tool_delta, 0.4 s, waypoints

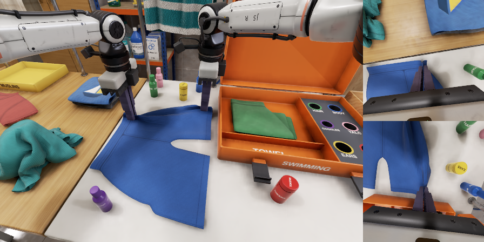R 78 341 452, 0 100 2, 17 -2 99, 4. L -165 352 419, 0 100 2, 18 -2 98, 5. Base. Head -5 42. Camera 1178, 0 67 74, 100 0 0

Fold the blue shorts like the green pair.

R498491460502500499496 L499495480495500500495 B500500500
